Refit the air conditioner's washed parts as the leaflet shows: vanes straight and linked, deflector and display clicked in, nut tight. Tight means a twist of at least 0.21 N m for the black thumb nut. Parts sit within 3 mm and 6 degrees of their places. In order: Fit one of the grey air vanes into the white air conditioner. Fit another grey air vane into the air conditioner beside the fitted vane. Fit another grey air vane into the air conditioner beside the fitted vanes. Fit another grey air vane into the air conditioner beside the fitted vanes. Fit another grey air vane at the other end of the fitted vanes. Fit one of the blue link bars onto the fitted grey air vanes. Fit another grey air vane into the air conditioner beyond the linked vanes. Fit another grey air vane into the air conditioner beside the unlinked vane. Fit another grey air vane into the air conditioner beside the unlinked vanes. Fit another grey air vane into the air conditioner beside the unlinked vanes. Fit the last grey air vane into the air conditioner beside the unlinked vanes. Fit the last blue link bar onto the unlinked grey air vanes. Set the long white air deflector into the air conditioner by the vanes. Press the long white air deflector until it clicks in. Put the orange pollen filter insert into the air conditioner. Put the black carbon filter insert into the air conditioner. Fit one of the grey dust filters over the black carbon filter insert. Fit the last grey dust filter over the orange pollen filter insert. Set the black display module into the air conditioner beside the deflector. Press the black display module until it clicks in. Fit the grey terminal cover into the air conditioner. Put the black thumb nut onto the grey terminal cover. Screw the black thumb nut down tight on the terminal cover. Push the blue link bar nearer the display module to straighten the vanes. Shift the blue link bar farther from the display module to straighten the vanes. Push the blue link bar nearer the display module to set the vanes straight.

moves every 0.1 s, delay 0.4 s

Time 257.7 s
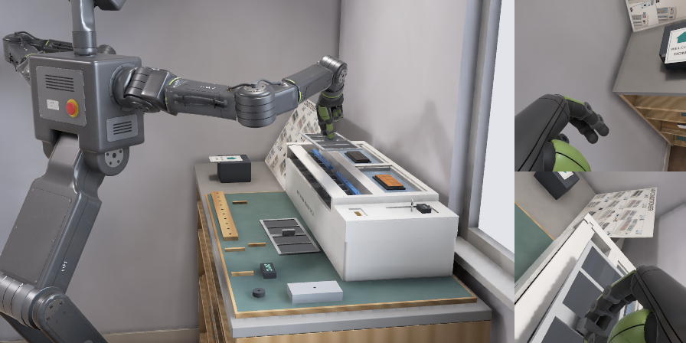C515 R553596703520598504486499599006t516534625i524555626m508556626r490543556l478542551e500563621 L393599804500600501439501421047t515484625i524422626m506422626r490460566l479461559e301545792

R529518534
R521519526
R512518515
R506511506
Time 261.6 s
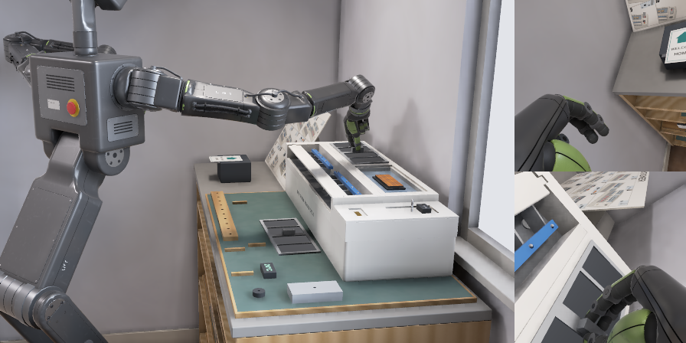C515 R576611731521597508486495599007t516534625i524555626m506556626r490543556l478542551e509572665 L393599804500600501439501421047t515484625i524422626m506422626r490460566l479461559e301545792

hold
hold
hold
R499500500t502512497i498493498m500495498
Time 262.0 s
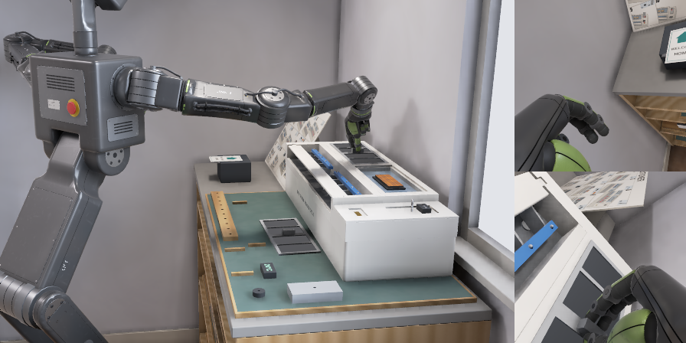C515 R576611731519598508486495599007t516534625i524555626m506556626r490543556l478542551e509571667 L393599804500600501439501421047t515484625i524422626m506422626r490460566l479461559e301545792

Rt499500500i500499500m500499500
Rt500498500i500502500m500502500
R498499499t500496499i500504499m500504499
Rt500494499i500509499m500508499r500499502l500499501
Rt500496500r500500504l501498505
R499498499t500499500i500504500m500504500r500499504l500499503
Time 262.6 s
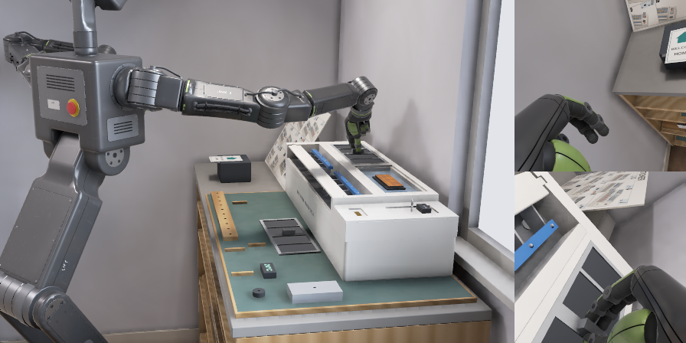C515 R576612731519598508486495599008t516534625i524556626m507556626r490543556l478542551e509571667 L393599804500600501439501421047t515484625i524422626m506422626r490460566l479461559e301545791

R499497499t500502500r500497504l501498505
R499491500r500498504l500500503
R498486500m500499500r500499505l500500502
R495484498r500501503l500500502
